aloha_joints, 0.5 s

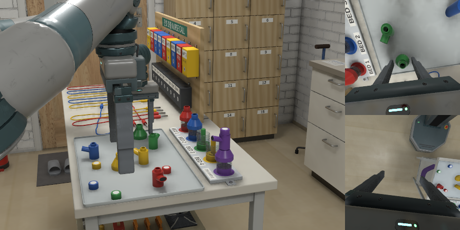R joints 106 66 -82 125 -71 105 -118, 446 -347 251, 0 0 -100, 0 100 0, 128. L joints 95 55 -108 106 -91 76 -38, 577 336 25, 0 0 -100, -100 -1 0, 64. Torso joints 638. Base. Camera 379 -1045 540, 21 93 -31, 97 -23 -1
[1.658, 0.951, -1.882, 1.850, -1.587, 1.325, -0.664, 0.50, 1.855, 1.155, -1.425, 2.186, -1.236, 1.829, -2.057, 1.00, 0.638, 0.000, 0.000, 0.000]

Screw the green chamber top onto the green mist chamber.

[1.651, 0.953, -1.882, 1.853, -1.597, 1.316, -0.660, 0.30, 1.855, 1.154, -1.425, 2.186, -1.236, 1.829, -2.057, 1.00, 0.638, 0.000, 0.000, 0.000]
